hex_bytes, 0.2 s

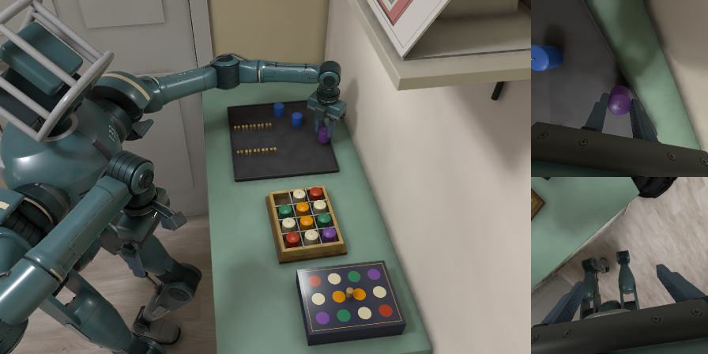R -232 772 566, 0 100 0, -30 0 -95, 110. L 173 984 1167, 0 100 0, 81 0 -58, 33. Base. Camera 1865, -1 71 70, 100 1 0

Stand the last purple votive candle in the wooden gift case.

8008008008008008000007F88066AD800800800C19800800800
